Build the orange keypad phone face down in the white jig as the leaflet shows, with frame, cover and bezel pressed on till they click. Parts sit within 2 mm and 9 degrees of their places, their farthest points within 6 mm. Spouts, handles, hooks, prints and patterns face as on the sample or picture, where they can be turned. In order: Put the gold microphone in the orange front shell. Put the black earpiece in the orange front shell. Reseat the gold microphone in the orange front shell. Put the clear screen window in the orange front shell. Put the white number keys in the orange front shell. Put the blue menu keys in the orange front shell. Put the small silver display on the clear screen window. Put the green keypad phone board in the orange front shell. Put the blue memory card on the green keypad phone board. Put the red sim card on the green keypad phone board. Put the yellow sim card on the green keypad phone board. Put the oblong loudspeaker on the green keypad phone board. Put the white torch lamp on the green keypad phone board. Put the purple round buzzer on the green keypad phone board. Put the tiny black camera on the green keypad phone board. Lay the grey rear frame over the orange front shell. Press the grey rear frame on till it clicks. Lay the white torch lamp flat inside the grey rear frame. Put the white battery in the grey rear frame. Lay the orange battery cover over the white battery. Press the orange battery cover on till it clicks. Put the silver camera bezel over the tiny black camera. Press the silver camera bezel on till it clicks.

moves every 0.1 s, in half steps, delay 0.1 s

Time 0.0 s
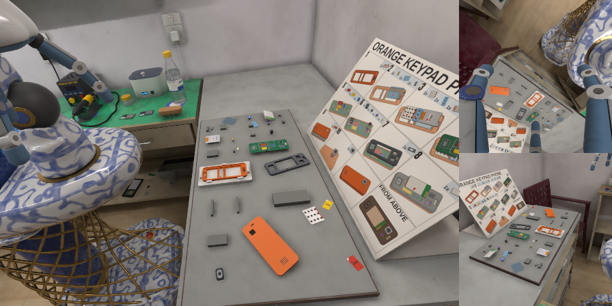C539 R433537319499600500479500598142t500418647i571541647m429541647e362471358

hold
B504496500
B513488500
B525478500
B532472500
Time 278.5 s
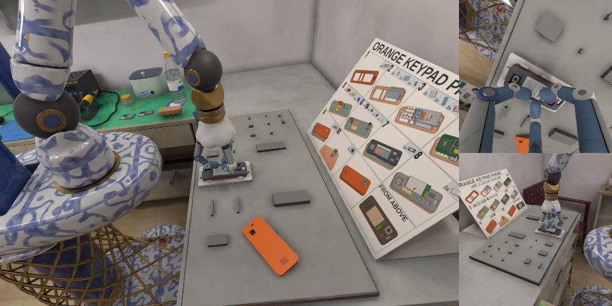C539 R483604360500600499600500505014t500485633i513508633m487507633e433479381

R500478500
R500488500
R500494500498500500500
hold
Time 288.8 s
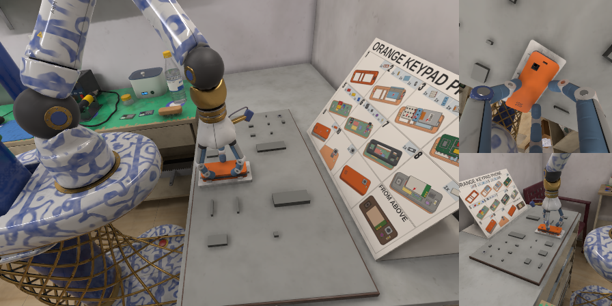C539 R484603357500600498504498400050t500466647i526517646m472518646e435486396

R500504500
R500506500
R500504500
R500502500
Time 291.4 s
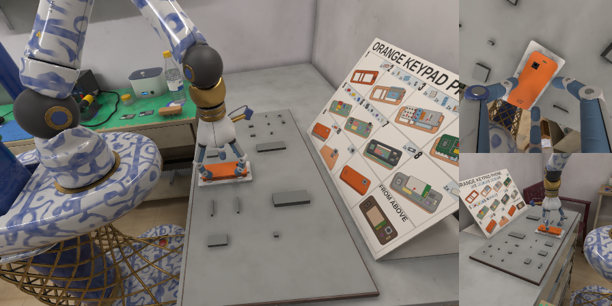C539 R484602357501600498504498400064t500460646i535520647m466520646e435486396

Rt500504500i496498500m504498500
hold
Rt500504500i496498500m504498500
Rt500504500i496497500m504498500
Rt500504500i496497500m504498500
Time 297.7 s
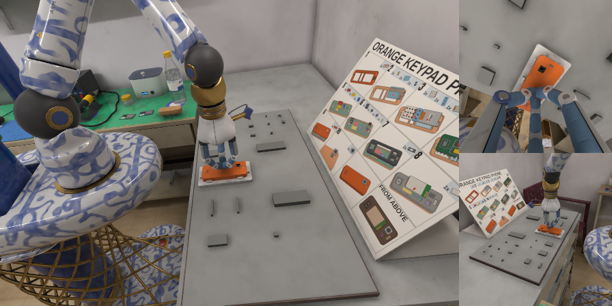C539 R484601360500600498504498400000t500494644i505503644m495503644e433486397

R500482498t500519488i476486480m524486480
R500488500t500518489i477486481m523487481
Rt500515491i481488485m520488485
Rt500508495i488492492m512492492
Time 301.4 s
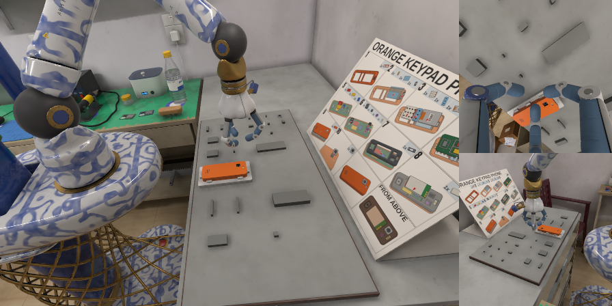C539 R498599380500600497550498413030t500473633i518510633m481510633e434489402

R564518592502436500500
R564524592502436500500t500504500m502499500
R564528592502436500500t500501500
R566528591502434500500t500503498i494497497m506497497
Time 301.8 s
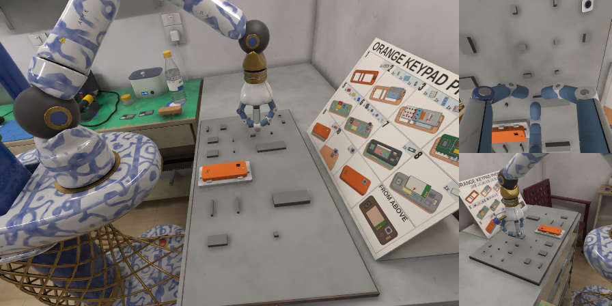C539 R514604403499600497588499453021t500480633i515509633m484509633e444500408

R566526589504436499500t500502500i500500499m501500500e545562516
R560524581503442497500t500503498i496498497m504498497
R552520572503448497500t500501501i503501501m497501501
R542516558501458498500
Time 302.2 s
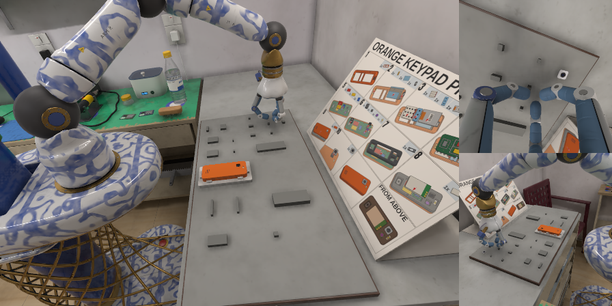C539 R527610421500600497600500496015t500483631i513508631m488507631e453514410

R534514541502468500500
R523510528502478500500
R514508515501488498500
R506504509
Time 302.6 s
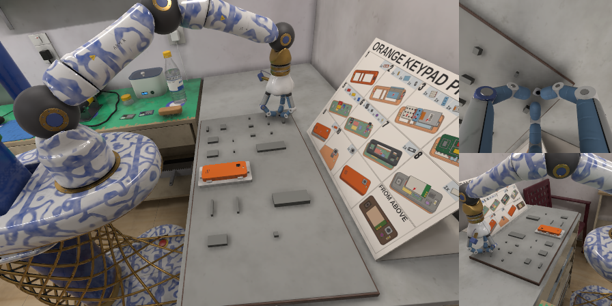C539 R532613428500600497599500514019t500482633i515509632m485508632e458521410

hold
R500498500502500500500
hold
hold
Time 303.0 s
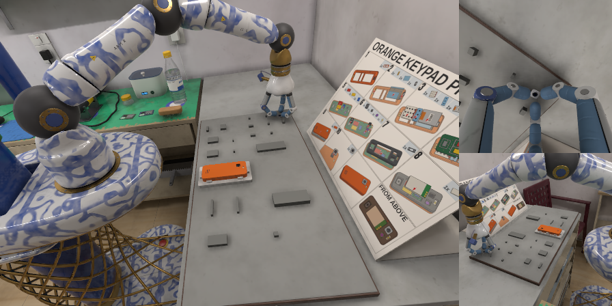C539 R532613428501600498599500514019t500482633i515509632m485508632e458521410

R501502498
hold
R502504500
R500506500
R500506500
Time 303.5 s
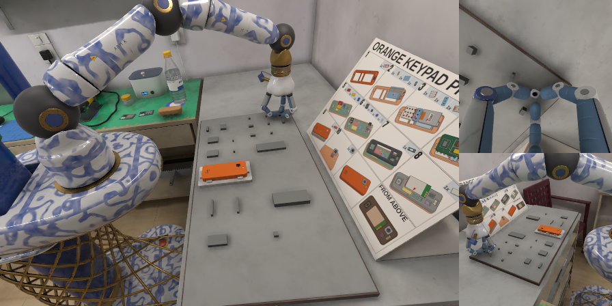C539 R533613428501600498599500514019t500482633i515509632m485508632e458522410

R500504500
hold
hold
hold
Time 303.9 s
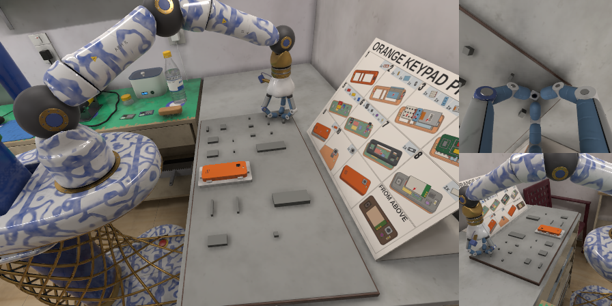C539 R533614428501600498599500514019t500482633i515509632m485508632e458522410

Rt500505500i496498500m504498500
hold
Ri496498500m504498500
Rt500501499i498499499m502499499
Rt500501498i497499498m503499498
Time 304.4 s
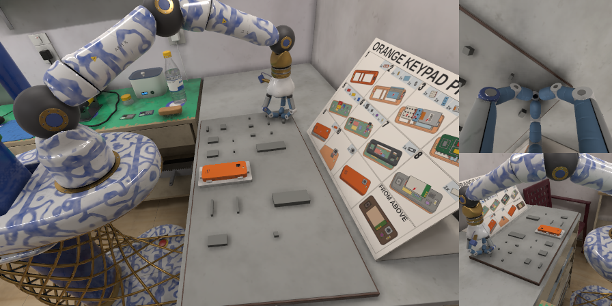C539 R533614428501600498599500514013t500487633i513507633m487507633e458522410

hold
hold
R500496500t500501500
R500494500
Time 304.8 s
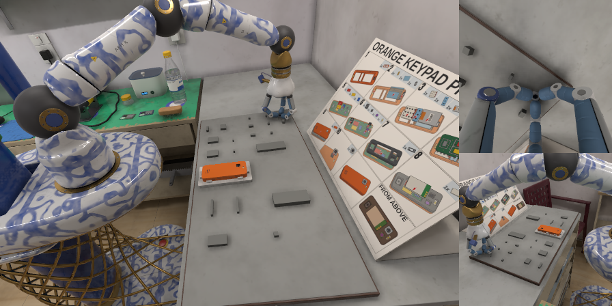C539 R533614428501600498599500514013t500486632i513507633m487507633e458522410

R500490500
R500486498
R498480499
R497474495
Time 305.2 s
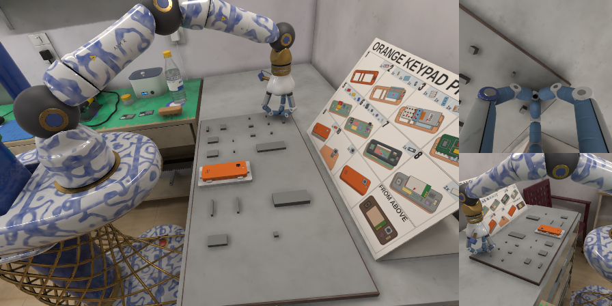C539 R533611428501600498599500514013t500486632i513507633m487507633e458520410

R494472491
R487472480
R480472466
R470478450498502500500
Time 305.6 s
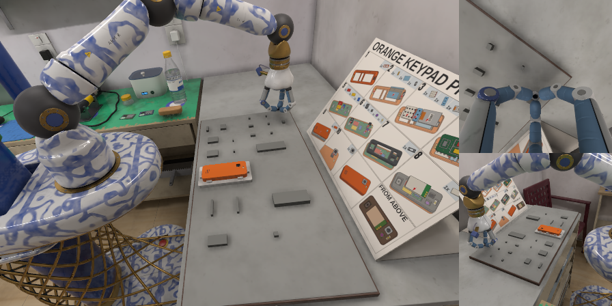C539 R531606425501600499599499514013t500486632i513507633m487507633e456516409

R460484433498504500500
R450490417500504500500e467442481
R443496404500504502500
R440500399499504502500m503498498
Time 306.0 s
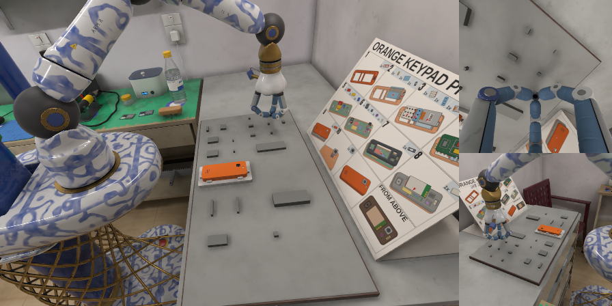C539 R519603406501600499599499511013t500486632i513507633m487507633e447500403

R440500399498504500500
R440500399498504500500
R441502397499504502500
R444508400499504502500m503499498
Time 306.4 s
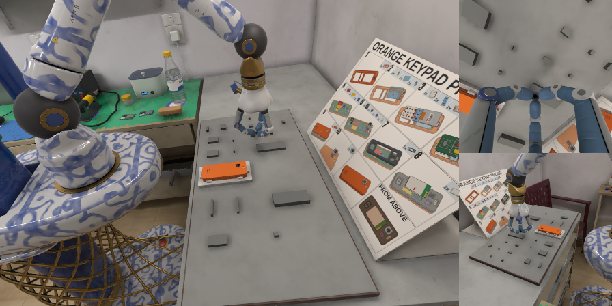C539 R506603383501600499600499508013t500486633i513507633m487507633e442489394

R449512411500504502500
R456512426500504502500
R468512442498504500500e500492484
R476512458
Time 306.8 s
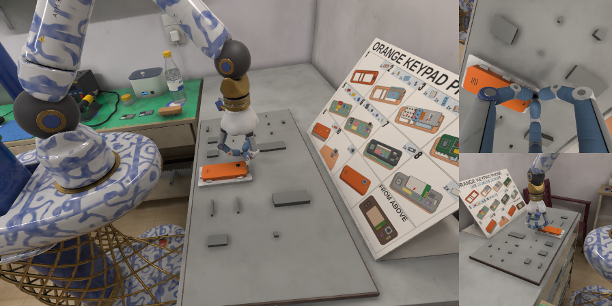C539 R496605367500600499600500505013t500486633i513507633m487507633e441485386

R486512475
R492506485
R497502495
Ri497498498
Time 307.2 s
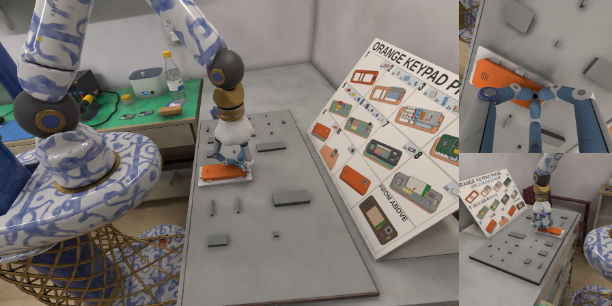C539 R493607363500600498600500504013t500486633i513507633m487507633e441484385

hold
hold
R500502500500502500500i497499498
R501502498500504500500
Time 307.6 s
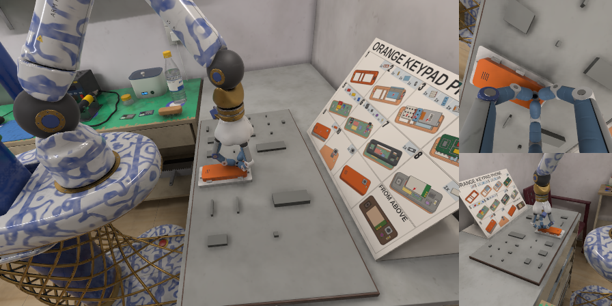C539 R493607363500600498600500504013t500486633i513507633m487507632e442485385

R501502498
R500502500500502500500
hold
hold
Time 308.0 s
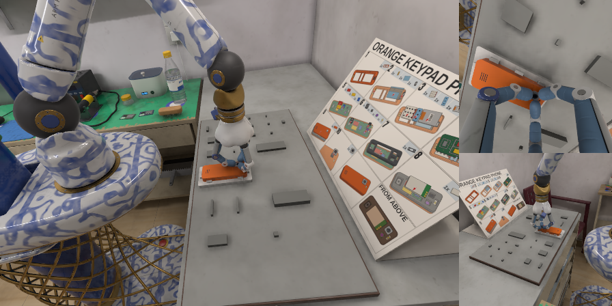C539 R494608363500600498600500502013t500486633i513507632m487507632e442485385

R500500500
hold
Ri498499499m502499499
Rt500501500i499500500m501500500
Rt500499500i501500500m499500500
Rt500498500i501501500m499501500
Rt500497500i502501500m498501500
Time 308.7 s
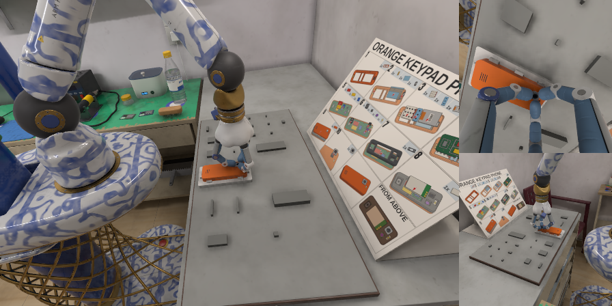C539 R494608363500600498600500502013t500486633i513507633m487507633e442485385

Rt500497500m498502500
Ri502501500
hold
hold
hold
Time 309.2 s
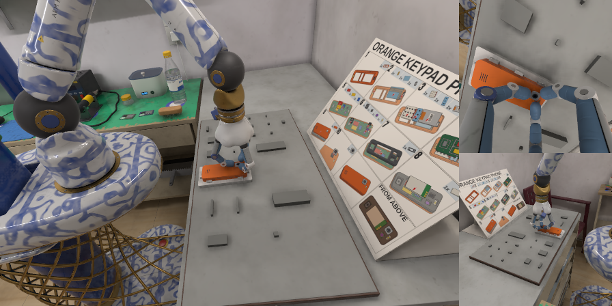C539 R494608363500600498600500502019t500483633i516509633m485509633e442485385

R500498500
R500496500
R500494500
R500494500
R500494500
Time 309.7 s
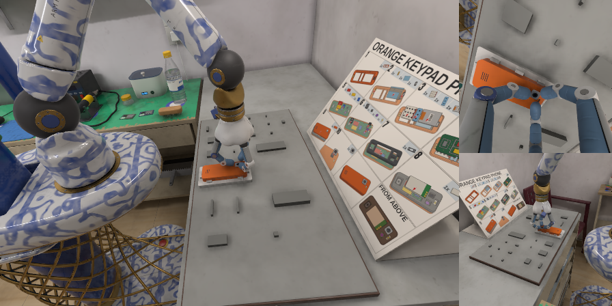C539 R494607363500600498600500502019t500483633i516509633m485509633e441484385

R500494500
R500496500
R500498500
hold
hold
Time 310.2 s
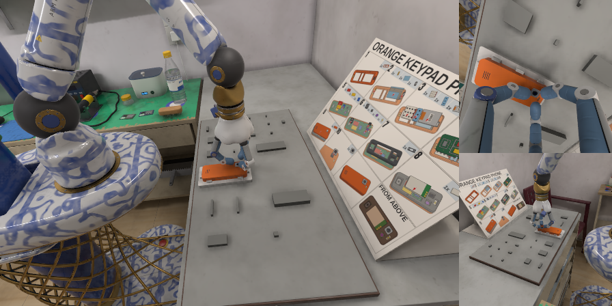C539 R494606363500600498600500502019t500483633i516509633m485509633e441484385

R498502500t500506500i495498500m504497500
R498504499
R498506499i495498500m504497500
R500506500t500504500i496497500m505498500
R500504500t500505496i492495494m508496494
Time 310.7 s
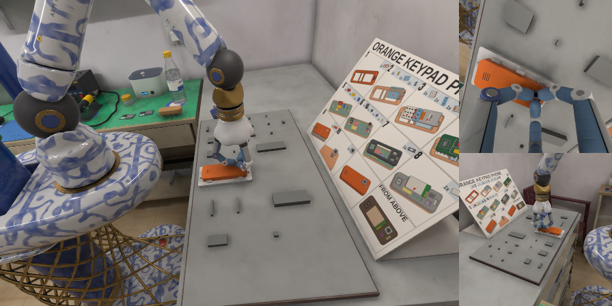C539 R493607363500600498600500502008t500489633i510506633m489506633e442484385

R500504500t500502500i498499500m502499500
R500506500t500505497i493496495m506496495
R500508500t500506497i492496495m508495495
R500510500t500499502i501501502m499501502
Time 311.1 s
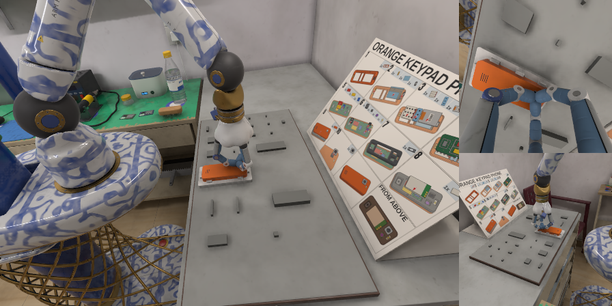C539 R493608363500600498600500502000t500493631i507503630m493504630e442485385

R500512500m499501502
R500514500t500497502
R500518500t500497503m498501503
R500522500t500496503i502502503
R500524500t500497503i501502503m498502503
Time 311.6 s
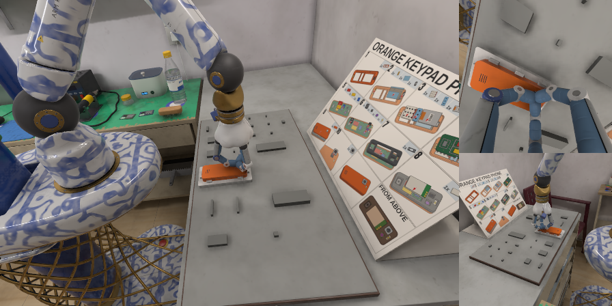C539 R493608363500600498600500502000t500492630i507503630m493504630e443485385

R500526500t500501500i497499499m503499499
R500528500t500505498i492497496m508496496
Rt500510495i486493491m514493491
Rt500515491i480490484m519489484
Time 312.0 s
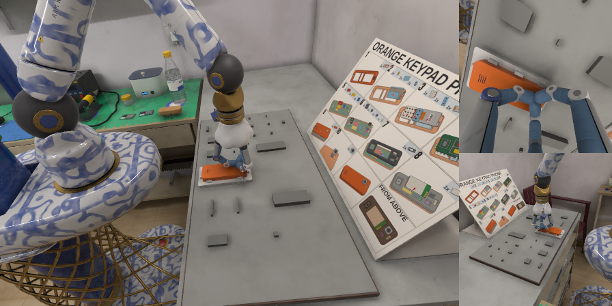C539 R493609363500600498600500502000t500492628i507503628m493504628e443485385

R500522500t500515490i479490482m521489482
R500518500t500514491i479490483m520489483
R500510500t500513492i481490485m518490485
R500502500t500512492i481491485
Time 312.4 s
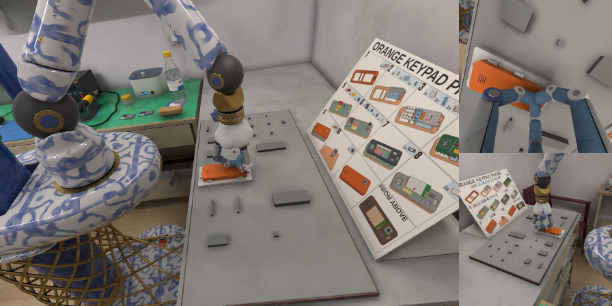C539 R493609363500600498600500502000t500493628i507502628m494503628e443485385

R500496500t500511493i483492487m516491487
R500490500t500509494i485493489m514492489
R500486500t500507496i488495492m511494492
R500486500t500497503i502503503m497502503
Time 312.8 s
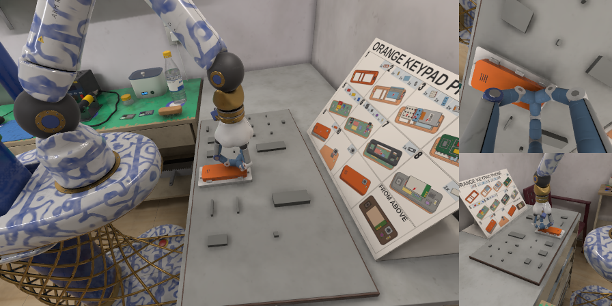C539 R493607363500600498600500502000t500493630i506502630m494503630e441484384

R500490500
hold
R500498500
hold
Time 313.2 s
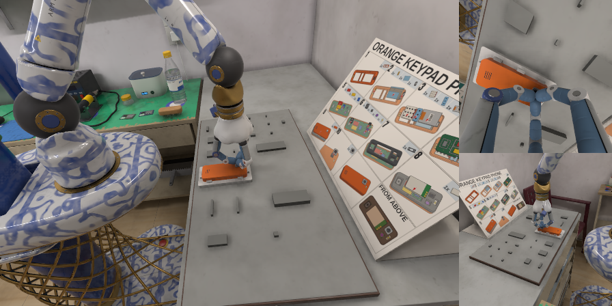C539 R493605363500600498600500502003t500491633i508505633m492505633e440484384

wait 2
R500496500t500494500i505502500m496503500
R499492502t500489500i510505500m491505500
R499488502t500484501i514508500m487508500
R499484502t500483500i515509500m484509500
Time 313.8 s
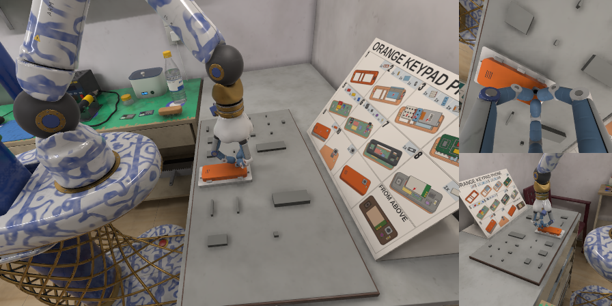C539 R493604363500600498600500502017t500483633i514508633m486508632e439483384

R497476503t500487500i512507501m487507501
R495470505t500493500
R496464507
R496460507e469486501
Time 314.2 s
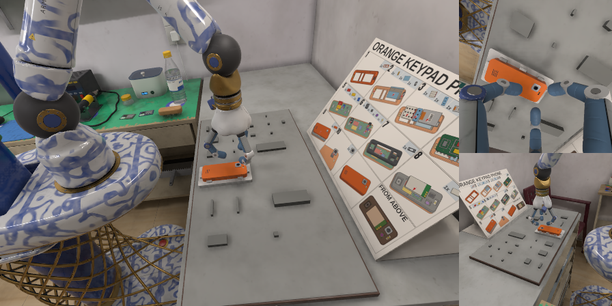C539 R492598364500600499600500502048t500468633i527516633m472516633e434480383

R496454507i501501500
R496452509
R496452507
R494454508
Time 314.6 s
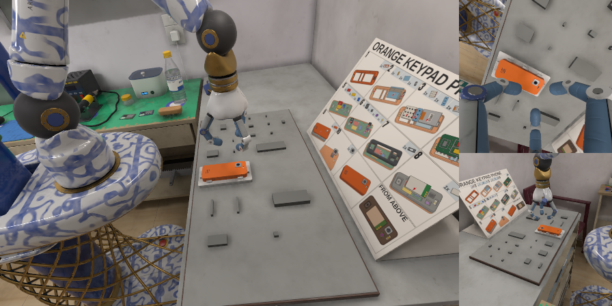C539 R492588366500600499600500502049t500468634i528516634m472516633e427476381

R494460508
R496468507
R496480509
R496490509
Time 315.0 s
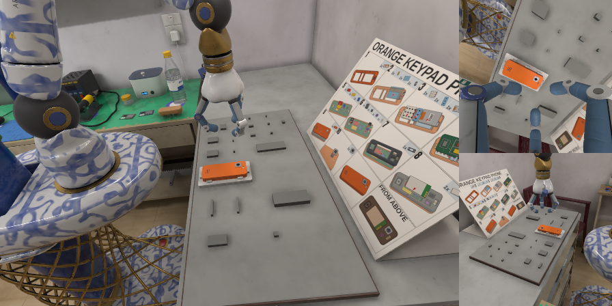C539 R491580368500600499600500502049t500468634i528517634m472516633e422474378

R496496507
R496498507
R496500509
R496500509
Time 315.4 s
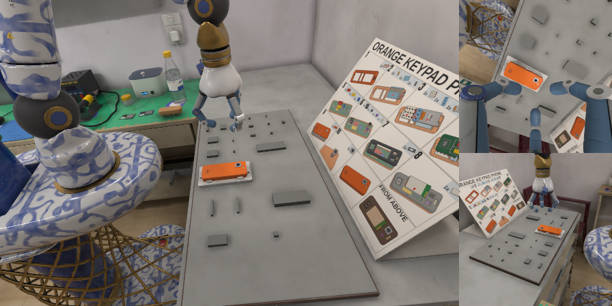C539 R490579370500600499600500502049t500468634i528517634m472516633e421473378

R496500507
R495500505
R497502505
R499504504
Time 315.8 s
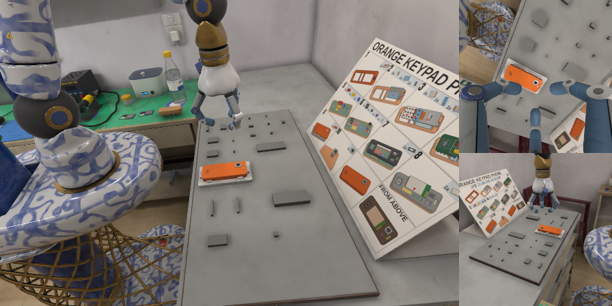C539 R489579371500600499600500502049t500468634i528517634m472516633e420473378

R499506504
R499504502
R500502500
hold
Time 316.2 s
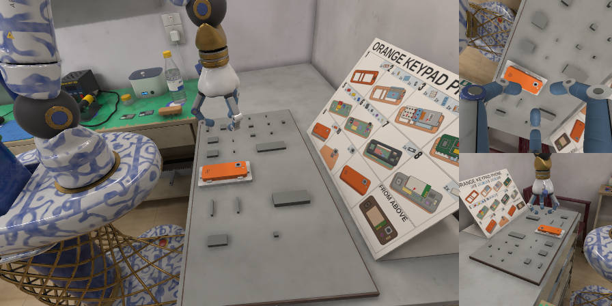C539 R488580372500600499600500502049t500468634i528517634m472516633e420473379

R500500500
hold
hold
hold
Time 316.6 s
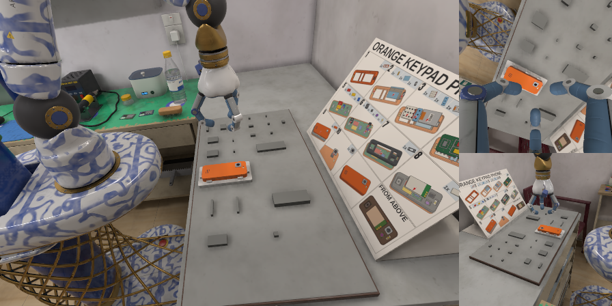C539 R488581372500600499600500502049t500468634i528517634m472516633e420473379

hold
hold
hold
